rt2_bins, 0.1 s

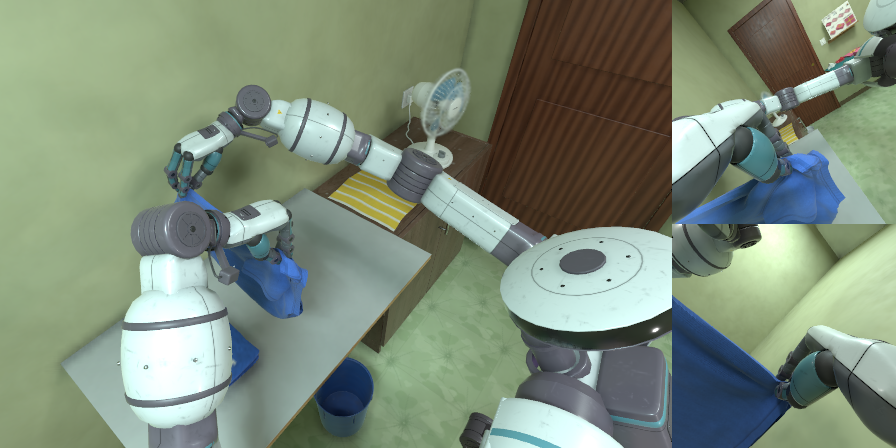R 963 98 396, 25 50 -83, 7 84 53, 0, tips 22 45 153, 30 64 155, 6 60 154. L 646 131 396, -3 -30 -95, 10 95 -30, 0, tips 20 -45 154, 29 -63 155, 6 -63 154. Camera 267 518 970, 40 -61 -69, -84 -54 0

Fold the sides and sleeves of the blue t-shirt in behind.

0 128 128 128 128 128 128 255 128 128 128 128 128 128 128 128 128 128 128 128 128 128 128 255 128 128 128 128 128 128 128 128 128
